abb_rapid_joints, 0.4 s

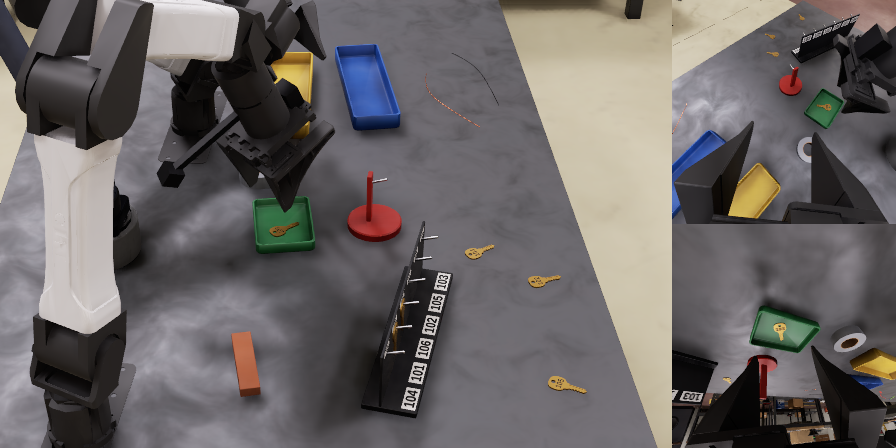R joints 69 12 103 43 99 21, 207 44 72, 28 29 -92, -71 70 0, 68. L joints -30 -56 146 74 45 104, 223 221 157, 52 -51 -68, -76 -65 -9, 75. Camera 398 -1070 868, -7 80 -60, 100 9 0
T_ROB_R: MoveAbsJ [68.5,11.8,103.2,43.1,99.0,21.2], vmax, fine, tool0;
T_ROB_R: g_MoveTo 67.7;
T_ROB_L: MoveAbsJ [-30.4,-56.1,146.1,74.2,45.1,104.3], vmax, fine, tool0;
T_ROB_L: g_MoveTo 75.0;

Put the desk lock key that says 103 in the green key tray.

T_ROB_R: MoveAbsJ [69.1,9.2,99.4,49.9,99.1,21.5], vmax, fine, tool0;
T_ROB_R: g_MoveTo 75.0;
